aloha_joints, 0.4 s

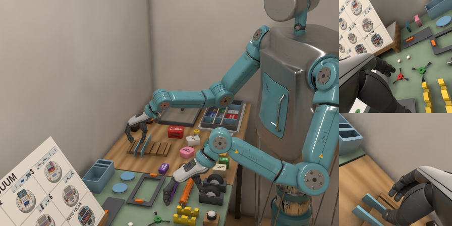R joints 35 12 -17 77 -6 -70 39, 610 -275 846, 6 -3 -100, 91 -40 6, 28, tips 15 25 124, 24 68 126, 7 68 125. L joints 27 25 -20 107 17 -84 25, 524 238 907, 0 0 -100, -100 0 0, 96, tips 15 12 123, 21 -106 124, 4 -106 125. Torso joints 345. Base. Camera 758 1203 1668, -18 -89 -43, -98 21 -3
[0.475, 0.438, -0.341, 1.869, 0.303, -1.458, 0.430, 1.00, 0.015, 0.012, 0.123, 0.021, -0.106, 0.124, 0.004, -0.106, 0.125, 0.615, 0.216, -0.294, 1.344, -0.098, -1.226, 0.680, 0.29, 0.015, 0.025, 0.124, 0.024, 0.068, 0.126, 0.007, 0.068, 0.125, 0.345, 0.000, 0.000, 0.000]

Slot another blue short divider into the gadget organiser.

[0.475, 0.438, -0.341, 1.869, 0.304, -1.457, 0.430, 1.00, 0.015, 0.012, 0.123, 0.021, -0.106, 0.124, 0.004, -0.106, 0.125, 0.609, 0.215, -0.293, 1.326, -0.100, -1.202, 0.683, 0.25, 0.015, 0.028, 0.124, 0.024, 0.064, 0.126, 0.007, 0.065, 0.125, 0.345, 0.000, 0.000, 0.000]
